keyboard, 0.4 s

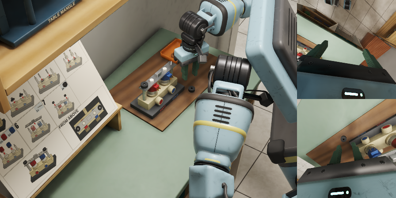R 137 1015 1126, 0 100 0, -85 0 -53, 32. L 170 809 670, 0 100 0, -26 0 -97, 110. Base. Camera 1110, 0 71 70, 100 1 0

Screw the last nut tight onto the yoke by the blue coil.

R> d9 f40 w5 q16
